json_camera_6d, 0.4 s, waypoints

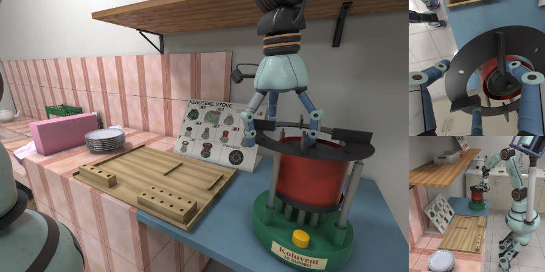R 146 -4 389, 9 93 36, 93 -20 30, 99, tips 0 -61 147, 48 28 147, -48 28 147. Base. Camera 406, 1 -95 -32
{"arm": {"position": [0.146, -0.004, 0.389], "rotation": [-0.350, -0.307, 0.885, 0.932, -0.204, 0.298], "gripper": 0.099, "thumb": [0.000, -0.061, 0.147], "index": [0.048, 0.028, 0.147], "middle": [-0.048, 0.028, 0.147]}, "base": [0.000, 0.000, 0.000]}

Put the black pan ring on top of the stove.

{"arm": {"position": [0.182, -0.004, 0.401], "rotation": [-0.350, -0.312, 0.883, 0.931, -0.223, 0.290], "gripper": 0.084, "thumb": [0.000, -0.031, 0.144], "index": [0.013, 0.005, 0.138], "middle": [-0.014, 0.006, 0.138]}, "base": [0.000, 0.000, 0.000]}
